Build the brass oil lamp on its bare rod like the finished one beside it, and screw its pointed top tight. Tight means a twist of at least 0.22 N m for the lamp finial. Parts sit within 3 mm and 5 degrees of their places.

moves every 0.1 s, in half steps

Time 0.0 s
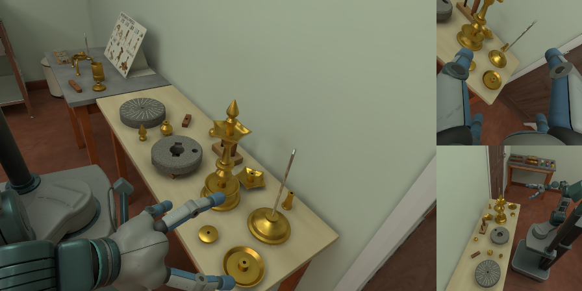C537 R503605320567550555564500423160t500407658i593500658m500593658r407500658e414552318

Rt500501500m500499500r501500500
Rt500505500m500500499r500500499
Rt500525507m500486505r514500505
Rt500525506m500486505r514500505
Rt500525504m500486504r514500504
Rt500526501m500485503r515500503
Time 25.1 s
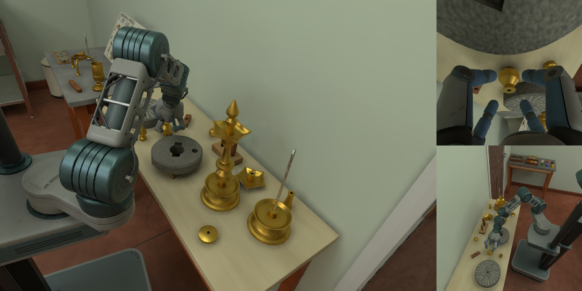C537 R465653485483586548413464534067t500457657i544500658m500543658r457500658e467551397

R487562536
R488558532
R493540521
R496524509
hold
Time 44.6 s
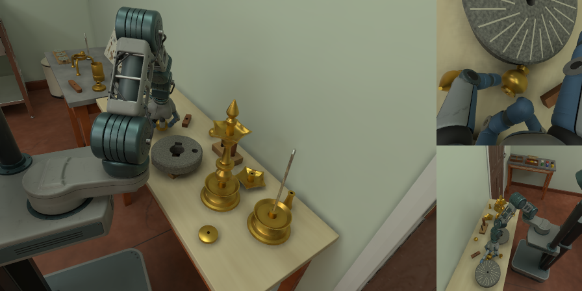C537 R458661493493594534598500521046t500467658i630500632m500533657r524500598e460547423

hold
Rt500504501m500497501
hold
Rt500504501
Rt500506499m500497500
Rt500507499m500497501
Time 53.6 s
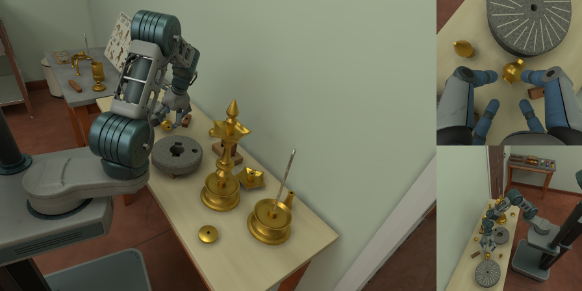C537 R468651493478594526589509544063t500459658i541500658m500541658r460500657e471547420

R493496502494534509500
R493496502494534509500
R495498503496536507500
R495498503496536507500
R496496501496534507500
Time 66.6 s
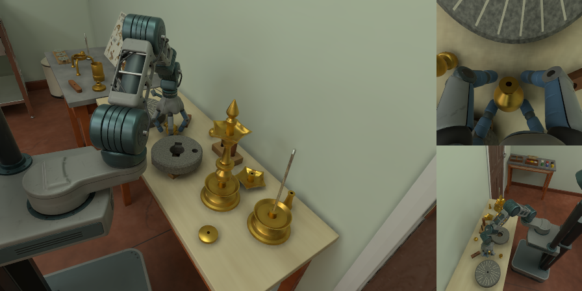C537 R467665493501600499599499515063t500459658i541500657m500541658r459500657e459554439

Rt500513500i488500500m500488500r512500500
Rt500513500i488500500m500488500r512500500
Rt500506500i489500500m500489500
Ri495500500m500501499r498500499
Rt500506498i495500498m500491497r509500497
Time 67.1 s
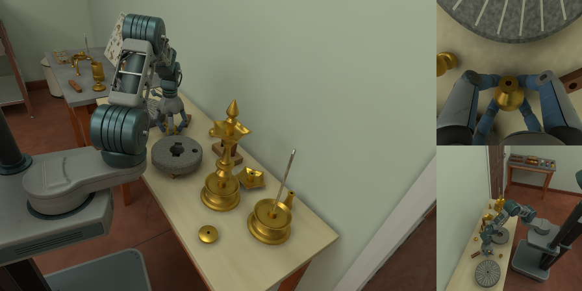C537 R468665493501600499599499515045t500470658i529500658m500534659r465500658e459554439

Rt500515494i482500492m500477490r523500491
Rt500519492i476500488m500471487r530500488
R500498500r528500488
R500492500
R500486500
R500476500t500518492i476500488m500471486r529500487
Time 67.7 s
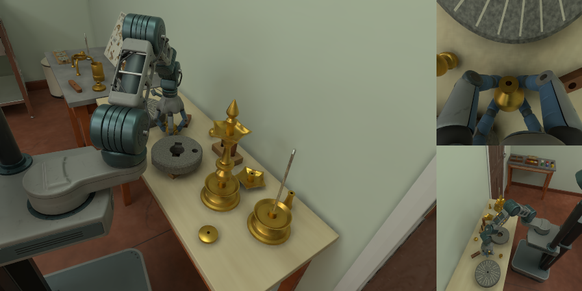C537 R467664493501600499599499515041t500472658i528500657m500532658r467500658e459554438

R500468500t500520490i472500485m500468484r532500485
R500466500t500523489i469500483m500465481r535500482
R500474498t500523488i468500482m500463480r536500481
R500484498
hold
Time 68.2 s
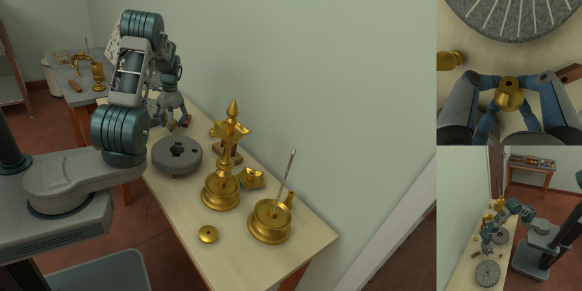C537 R468659493501600499599499515041t500472657i528500657m500532658r468500658e459551436

hold
hold
R498484500506506501500
R500472498513512505500
R501466496521516507500
R501468496525520508500
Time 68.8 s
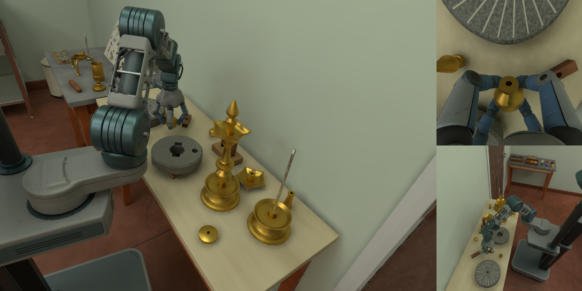C537 R468655493499600508600501508041t500472657i528500657m500532658r468500658e460548430

R499476498527522509500
R499482496527524509500
R501484494527524509500
R501484496527522509500
R501484496527522507500e505488456
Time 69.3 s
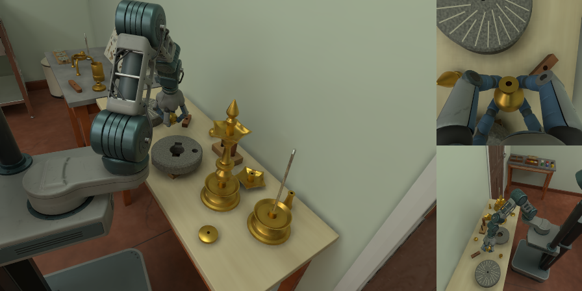C537 R467651493496595532599509488041t500472657i527500657m500532658r467500658e463542418

R501486496527522507500e504492460
R499486496527522507500e500492465
R499486496527522507500e497492470
R499486496528522505500t500523489m499463480e494494474
R499486496528522505500m499463480
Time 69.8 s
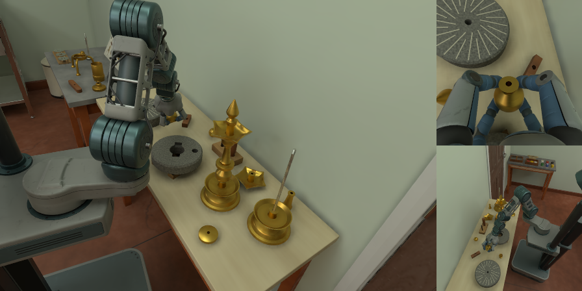C537 R467648493499583555594520472041t500472657i527500657m500532658r467500658e462540409

R499486496530522505500m499463480
R499488498528522505500m499463480
R499488498526520502500m498463480
R498488500522516501500m498463480
R499490498516510502500i468501482m498463480r536501481
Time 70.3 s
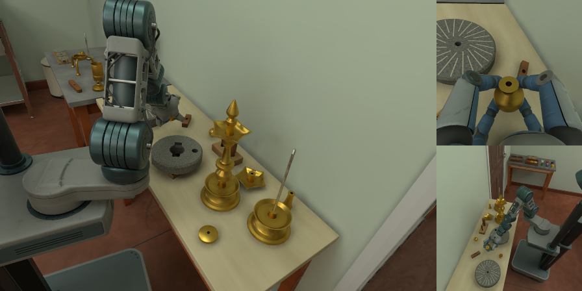C537 R467646493509568573587531461041t500472657i527500657m500532658r467500658e459540408

R500492500510506500500i468501482m498463480r536501481
Ri468501482m498463480r536501481
R498496500502502500500t500522489i468501482m498463480r536501481
Ri468501482m498463480r536501481
Ri468501482m498463480r536501481
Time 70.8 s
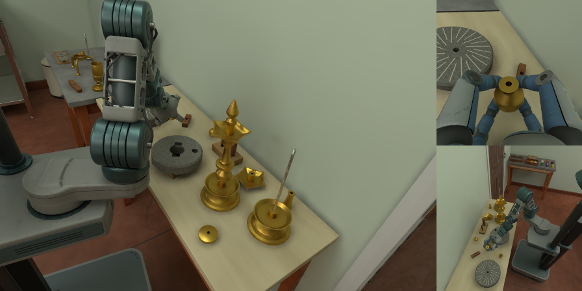C537 R467645493511564576585534460041t500472657i527500657m500532658r467500658e458540409

Ri468501482m498463480r536501481
R500488498i468501482m498463480r536501481
R500474498i468501482m498463480r536501481
R500446498i468501482m498463480r536501481
R500416498i468501482m498463480r536501481
R500392498i468501482m498463480r536501481
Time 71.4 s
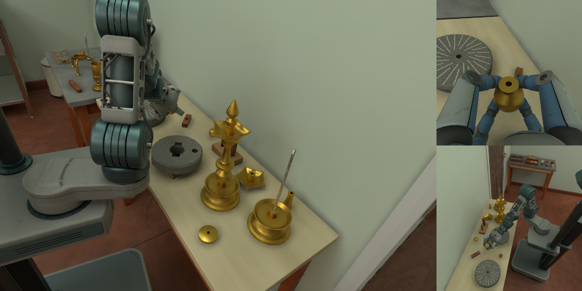C537 R468635493511564576585534460041t500472657i527500657m500532658r467500658e458536400

R500382498i468501482m498463480r536501481
R503382495i468501482m498463480r536501481
R510388486502504500500i468501482m497463480r536501481
R521398474502506500500i468501482m497463480r536501481
R530408464503510503500i468501482m497463480r536501481
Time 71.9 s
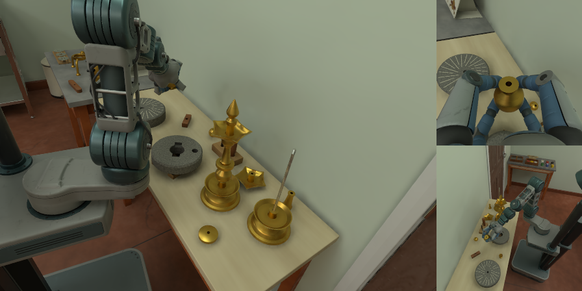C537 R469607490512564576584534458041t500472657i527500657m500532658r467500658e458531377

R541420452505514503500i468501482m497463480r536501481
R548430440505516503500i468501482m497463480r536501481
R557440430505518503500i468501482m497463480r536501481
R563446421507520504500i468501482m497463480r536501481
R568450416507522504500i468501482m497463480r536501481
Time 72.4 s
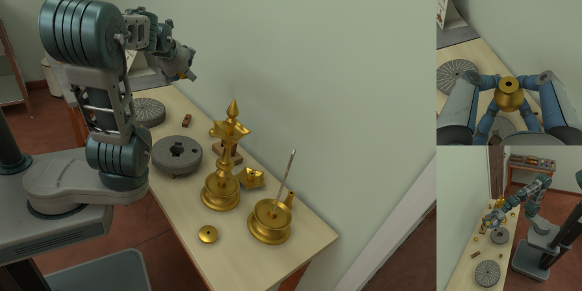C537 R483590474521561577576539448041t500472657i527500657m500532658r467500658e456532355

R570452416507524504500i468501482m497463480r536501481
R568454416507524504500i468501482m497463480r536501481
R568454416508522502500i468501482m497463480r536501481
R569452414508522502500t499522490i468501482m497463480r536501481e461504449
R568450416508522502500i468501482m497463480r536501481
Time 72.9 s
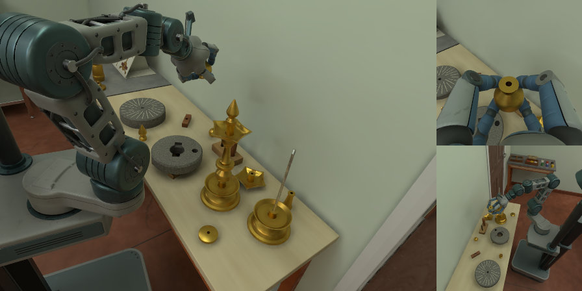C537 R501578452535556575563545437041t500472657i527500657m500532658r467500658e447535338

R568452416507522504500i468501482m497463480r536501481
R568452418508522502500i468501482m497463480r536501481
R568456418508522502500i468501482m497463480r537501481
R566462415508522502500i468501482m497463480r537501481
R568472416508522502500i468501482m497463480r536501481
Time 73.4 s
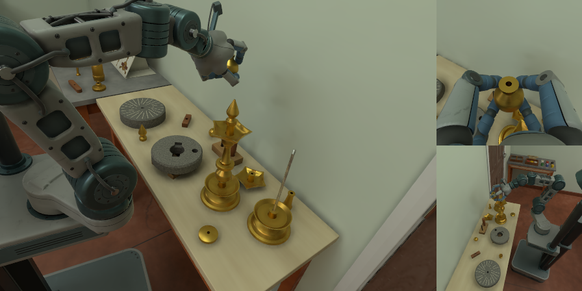C537 R519567430548552570548551429041t500472657i527500657m500532658r467500658e436535335

R568482416508522500500i468501482m497463480r536501481
R568492416508522500500i469501482m497463480r536501481
R568502416510522500500i469501482m497463480r537501481
R569512414510522500500i469501482m497463479r537501480
R569522414508522500500i469501482m497463480r536501481
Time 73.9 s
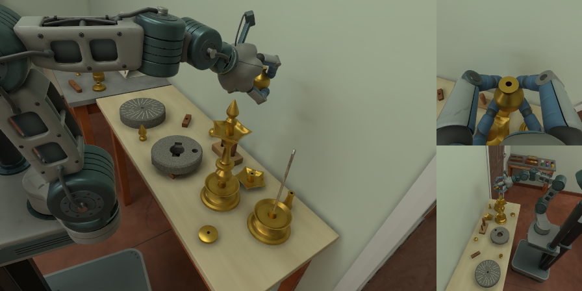C537 R538566408561547564533558426041t500472657i527500657m500532658r467500658e434532337

R569530414508522500500i469501482m497463480r536501481
R568534416508522500500i469501482m497463480r536501481
R568536416508522500500i469501482m496463479r537501480
R566536417508522500500i469501482m496463479r537501480e543496492
R552544432506518499500i469501482m496463480r536501481
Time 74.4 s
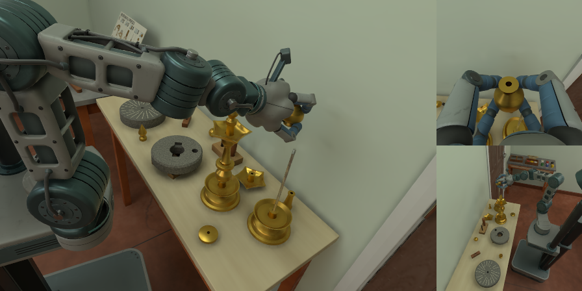C537 R557575386572543554519564425041t500472657i527500657m500532658r467500658e442531337

R528556462t499521490i469501482m496463480r536501481
R510550486500504500500t499521490i469501482m496463479r536501480
R500526498t499521490i469501482m496463479r537501480
Rt499521490i469501482m496463479r536502480
Rt499521490i469502482m496463479r536502480
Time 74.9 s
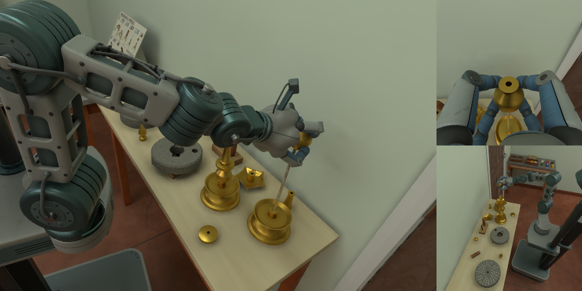C537 R561585380575542551515565425041t500472657i527500657m500532658r467500658e448531337

Rt499521490i469502482m496463479r536502480
Ri469502483m496463480r536502481
Ri469502483m496463480r536502481
Ri469502483m496463480r536502481
R500494502i469502483m496463480r536502481
Ri469502483m496463480r536502481
Ri469502483m496463480r536502481
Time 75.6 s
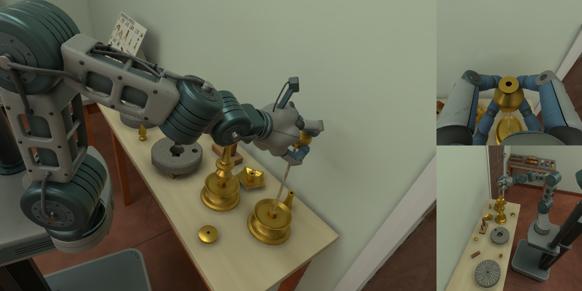C537 R561585380575542551515565425041t500472657i527500657m500532658r467500658e448531337

Ri469502483m496463480r536502481
Ri469502483m496463480r536502481
R498498500i469502483m496463480r536502481
R498500500i469502483m496463480r536502481
R498504500i470502483m496463480r536502481
R496508499t499521491i470502483m496463480r536502481
R496512499t499521491i470502483m496463480r536502481
R498514500t499521491i470502483m496463480r536502481
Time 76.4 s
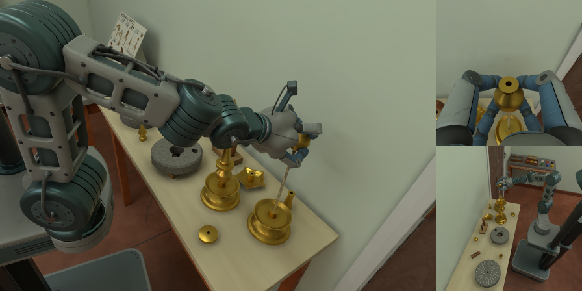C537 R561587380575542551515565425041t500472657i527500657m500532658r467500658e448531337

R498512500i470502483m496463480r536502481
R498508500t499521490i470502483m496463479r537502480
R500508500t499521490i470502483m496463479r537502480
Ri470502483m496463480r536502481
Ri470502483m496463480r536502481
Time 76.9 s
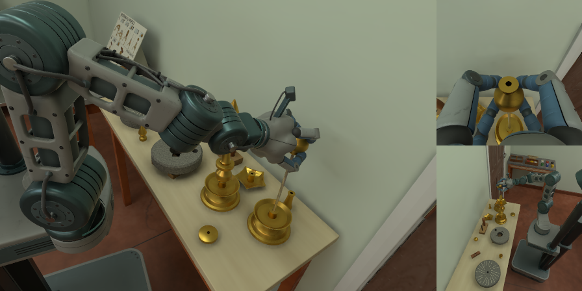C537 R560589380575542551515565425041t500472657i527500657m500532658r467500658e449531337

Rt499521491i470502483m496463480r536502481
Rt499521491i470502483m496463480r536502481
Rt499521491i470502483m496463480r536502481
R500502500t499521490i470502483m496463479r536502480
R500510500t499521490i470502483m495463479r536502480
R500528500t499521490i470502483m495463479r536502480
R500548500t499521491i470502483m495463480r536502481
R500564500t499521491i470502483m495463480r536502481
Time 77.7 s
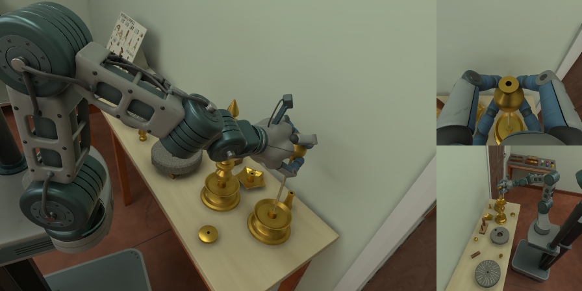C537 R560595380575542551515565425041t500472657i527500657m500532658r468500658e453531337

R500570500t499521491i470502483m495463480r536502481
R500572500t499521490i470502483m495463479r536502480
R500574500t499521490i470502483m495463479r536502480
R500574500t499521490i470502483m495463479r536502480
R500572500t499521491i470502483m495463480r536502481
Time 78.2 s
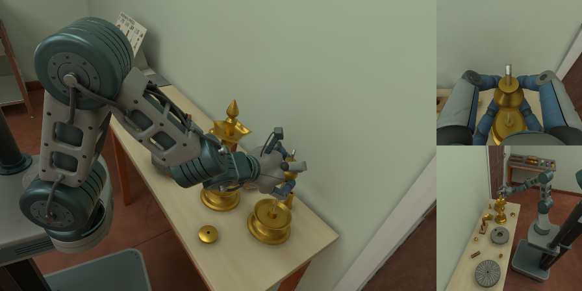C537 R560615380575542551515565425041t500472657i527500657m500532658r468500657e467535337

R500572500t499521491i470502483m495463480r536502481
R500572500t499521491i470502484m495463480r536502481e560542492
R502574500t499521490i470502483m495463479r536502480e560548492
R500572500t499521490i470502483m495463479r536502480e562550493
R500570502t499521491i470502484m495463480r536502481e555550495
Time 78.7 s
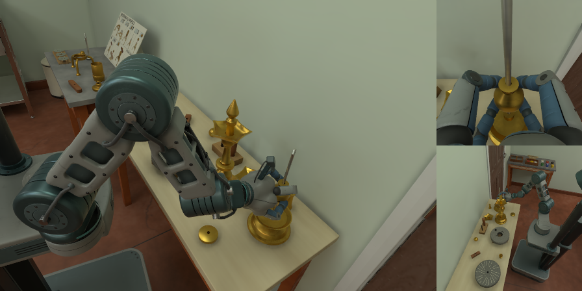C537 R560634380575542552515565425041t500472657i527500657m500532658r468500657e483546335

R500564500t499521491i470502484m495463480r536502481e545552493
R500548500t499521491i470502484m495463480r536502481e532540496
R500526502t499521491i470502484m495463480r536502481e519522498
R500510502t499521491i470502484m495463480r536502481e506510499
R500502500t499521491i470502484m495463480r536502481
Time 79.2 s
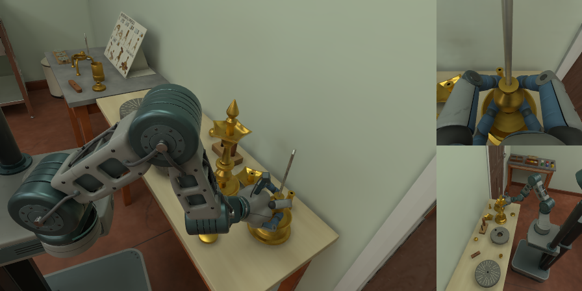C537 R560645380575542551515565425041t500472657i527500657m500532658r468500658e491554334

Rt499521491i470502484m495463480r536502481
Rt499521490i470502483m495463479r536502480
Rt499521491i470502484m495463480r536502481
R501502502t499516493i477501488m497471486r528501487
Rt500505498i492501497m498490497r510501497
Rt500499500i501500500m500501500r499500500
Rt500497500i503500500m500503500r497500500
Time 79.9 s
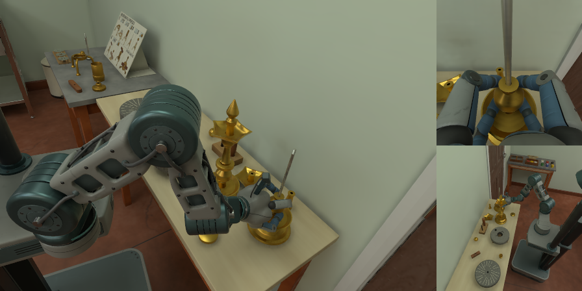C537 R560645380575542551515565425043t500471657i529500657m500533658r466500658e491554334

Rt500495500i505500500m500505500r495500500
Rt500482500i518500500m500516499r484500499
Rt500485500i516500500
R498500500i512500500m500508499r493500499
Ri504500500m500501500
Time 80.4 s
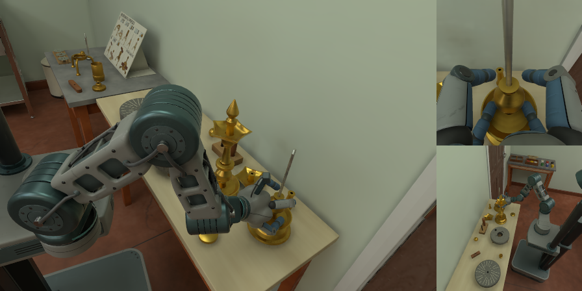C537 R561646381575542551515565425075t500454658i545500657m500548657r452500657e491555334

Rr502500500
R498498500
R490494491
R476488482
R453478466500498500500
